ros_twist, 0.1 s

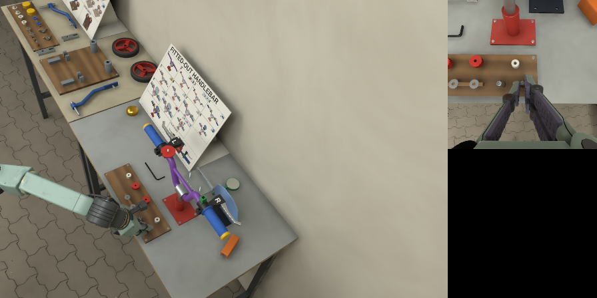R 716 53 47, 50 0 -87, 1 -100 0, 8. Base. Camera 454 -502 1263, 44 45 -78, 82 -56 14

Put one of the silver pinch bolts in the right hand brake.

twist: {linear: {x: 0.005, y: -0.004, z: 0.068}, angular: {x: 0.00, y: 0.00, z: 0.00}}
gripper: {position: 0.000}
cmd_vel: {linear: {x: 0.000, y: 0.000}, angular: {z: 0.00}}
